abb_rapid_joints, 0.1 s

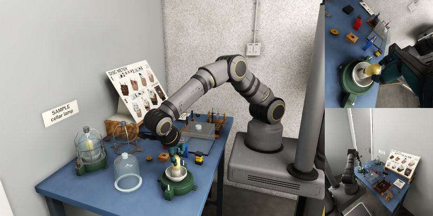R joints -47 40 11 77 -19 100 163, 329 288 105, -1 -1 -100, -22 -98 1, 13, tips 10 22 104, 13 58 105, 6 38 53. Torso joints 538. Base. Camera 88 897 532, 40 -85 -33, -91 -40 -6
MoveAbsJ [-47.3,39.6,10.5,77.2,-18.6,99.7,163.0], vmax, fine, tool0;
g_MoveTo 13.1;
Set_thumb [10.0,22.2,104.0];
Set_index [13.3,57.8,105.3];
Set_middle [5.7,37.9,53.1];
Set_torso [537.6];
Set_base [0.0,0.0,0.0];

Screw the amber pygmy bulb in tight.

MoveAbsJ [-47.2,39.6,10.5,77.2,-18.9,99.5,162.7], vmax, fine, tool0;
g_MoveTo 15.5;
Set_thumb [12.1,20.8,104.1];
Set_index [14.1,59.2,105.3];
Set_middle [5.7,38.0,53.0];
Set_base [-0.1,-0.1,0.0];
